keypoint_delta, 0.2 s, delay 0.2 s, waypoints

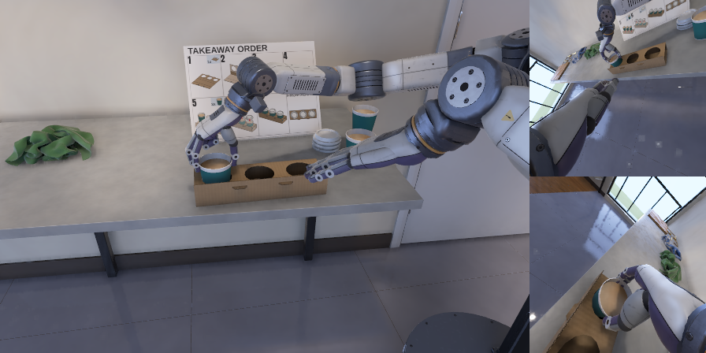R -116 432 761, 0 100 -1, -97 0 -24, 70, tips 16 6 125, 24 90 125, 6 90 125, -10 43 56, -22 42 51. L 166 326 459, 0 100 0, 76 0 -65, 31, tips 56 -104 75, 27 -144 96, 5 -156 100, -18 -144 98, -40 -123 85. Base. Camera 1279, 0 52 85, 100 0 0

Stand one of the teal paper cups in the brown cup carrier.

R500502500507499503492500499t500495500i500505500m500505500r500500500l501499501 L500500500503501497497500503t499500500i500500500m500500500l500500500 B500500500
